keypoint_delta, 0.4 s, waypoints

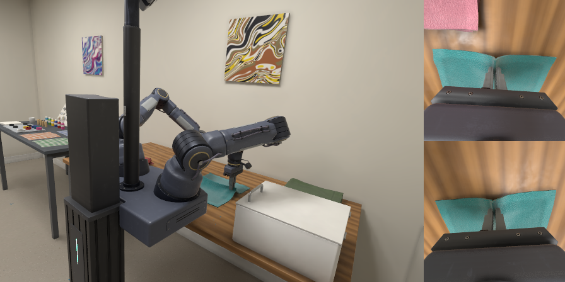R 145 501 1122, 1 100 0, -62 1 -78, 5. L -38 501 1268, 0 100 0, 63 -1 78, 5. Base. Camera 550, 2 23 97, 100 -8 0

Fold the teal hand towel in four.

R501461500502500502496500495 L500461500502499504496499497 B500500500
